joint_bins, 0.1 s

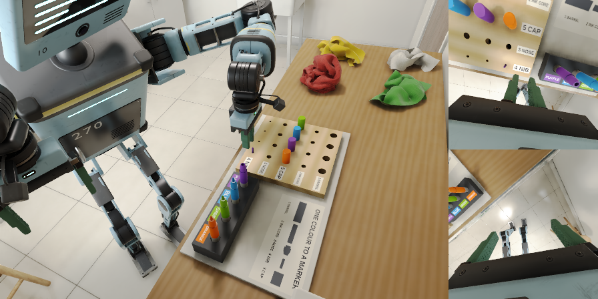R joints 150 42 -89 104 -65 103 -115, 461 -196 290, 0 0 -100, 0 -100 0, 110. L joints 142 58 -106 117 100 -86 81, 460 275 130, 1 0 -100, 41 -91 0, 20. Torso joints 337. Base. Camera 910 -143 702, -58 42 -70, 66 75 -9

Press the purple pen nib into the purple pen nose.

128 128 128 128 128 128 128 255 126 138 123 134 122 131 124 47 127 128 128 128
